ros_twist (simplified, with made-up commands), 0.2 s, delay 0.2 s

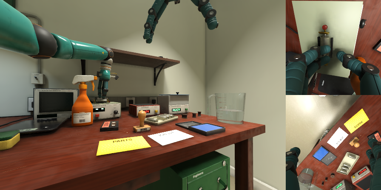R 437 41 294, 0 0 -100, 0 100 0, 126, tips 0 -75 146, 12 74 147, -12 74 147. L 655 454 132, 5 16 -99, -55 -82 -16, 11, tips 0 15 145, 12 -13 146, -12 -13 146. Camera 170 31 132, 94 34 1, 34 -94 0

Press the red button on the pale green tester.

right_twist: {linear: {x: 0.000, y: 0.000, z: 0.000}, angular: {x: 0.00, y: 0.00, z: 0.00}}
right_gripper: {position: 0.126}
right_thumb: {thumb_x: 0.000, thumb_y: 0.000, thumb_z: 0.000}
right_index: {index_x: 0.000, index_y: 0.000, index_z: 0.000}
right_middle: {middle_x: 0.000, middle_y: 0.000, middle_z: 0.000}
left_twist: {linear: {x: -0.115, y: -0.139, z: -0.085}, angular: {x: 0.67, y: -0.08, z: -0.09}}
left_gripper: {position: 0.013}
left_thumb: {thumb_x: 0.000, thumb_y: 0.000, thumb_z: 0.000}
left_index: {index_x: 0.000, index_y: 0.000, index_z: 0.000}
left_middle: {middle_x: 0.000, middle_y: 0.000, middle_z: 0.000}
